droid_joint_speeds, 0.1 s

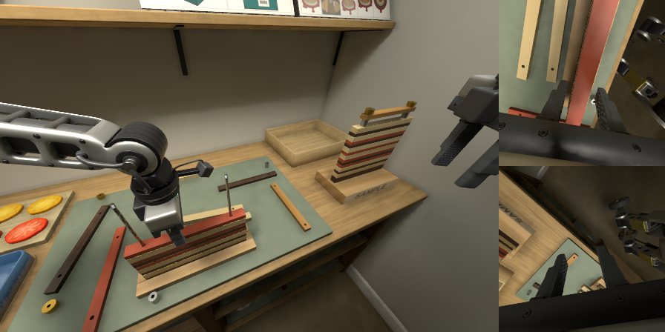R joints 130 73 -98 115 -65 112 -32, 329 -320 340, 0 0 -100, -98 19 0, 43. L joints 115 46 -115 130 -81 74 12, 328 155 169, 0 0 -100, -92 -39 0, 40. Torso joints 465. Base. Head 0 38. Camera 127 0 502, 79 0 -61, 0 -100 0

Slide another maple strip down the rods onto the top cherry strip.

[0.00, -0.01, 0.00, -0.01, 0.00, 0.00, 0.00, 0.61, 0.12, 0.11, 0.12, -0.31, 0.25, 0.23, -0.33, 0.64, 0.000, 0.000, 0.000, 0.00, 0.00, 0.00]
